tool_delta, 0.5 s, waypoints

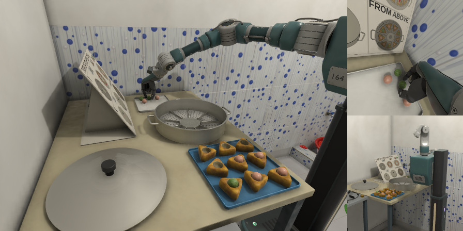R -123 368 964, 0 100 0, -83 1 55, 14, tips 15 26 124, 16 68 126, 6 44 74, -10 40 66, -21 39 60. Base. Camera 1194, 1 45 89, 100 -3 0

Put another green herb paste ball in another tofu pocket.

R499500503499500500486t500506499i500492498m500500498r500500498l500500499 B500500500
